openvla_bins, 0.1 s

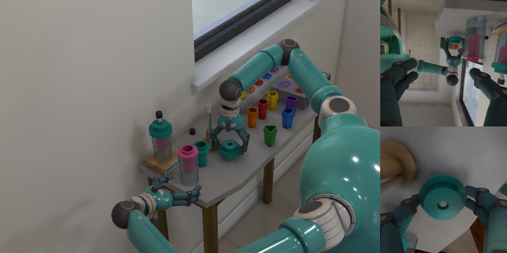R 140 73 1803, 5 81 59, 97 10 -21, 69, tips 0 -45 145, 12 41 147, -12 41 147. L -22 169 1506, 62 -25 75, -78 -34 53, 86, tips 0 52 146, 12 -51 147, -12 -51 147. Base. Camera 1972, -5 -81 -59

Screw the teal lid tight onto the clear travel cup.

126 114 116 127 120 122 108 128 128 128 128 128 128 128 128 128 123 122 145 128 128 128 175 128 128 128 128 128 128 128 128 128 128 128 128
